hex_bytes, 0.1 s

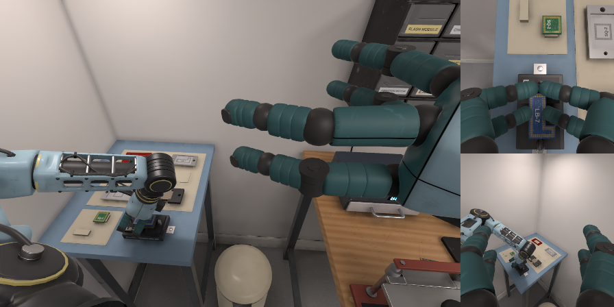R 58 82 166, -68 10 73, 72 -10 69, 112, tips 19 -66 131, 19 66 131, -19 66 131, -19 -66 131. L -266 536 360, -51 86 4, 8 0 100, 0, tips 19 9 106, 19 -7 105, -19 -13 109, -19 14 109. Base. Camera 581, 0 64 77, 100 0 0

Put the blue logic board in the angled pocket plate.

800800800800800800000800800800800800800800800800800800800800800800800800800F138007E87F28008177E98008197E88007E77F4800800800
